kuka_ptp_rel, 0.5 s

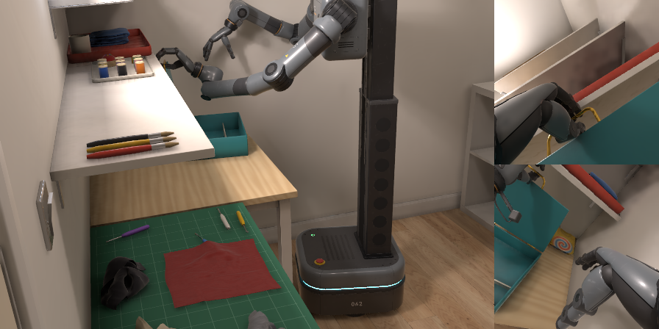R joints 12 53 6 114 -131 85 -161, 532 -290 1094, 0 0 -100, 100 0 0, 96, tips 17 -13 122, 29 106 124, 6 107 125, -18 107 121. L joints 46 12 -49 53 -91 -59 126, 758 2 1148, 99 9 -14, -14 -2 -99, 10, tips 17 -34 123, 25 -60 124, 6 -60 124, -14 -60 121. Torso joints 758. Base. Camera 422 2197 1581, 1 -93 -38, -100 2 -6

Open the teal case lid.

R: PTP_REL {A1 0.05, A2 -0.01, A3 -0.03, A4 -0.06, A5 -0.01, A6 0.00, A7 -0.02}
L: PTP_REL {A1 -2.41, A2 0.81, A3 -0.05, A4 4.46, A5 0.23, A6 -0.58, A7 -2.65}
L: GRIP(23.6)
L: SET_thumb({thumb_x 0.4, thumb_y 6.3, thumb_z 0.6})
L: SET_index({index_x 0.3, index_y -2.7, index_z 0.0})
L: SET_middle({middle_x 0.0, middle_y -2.7, middle_z 0.1})
L: SET_ring({ring_x -0.2, ring_y -2.7, ring_z 0.0})
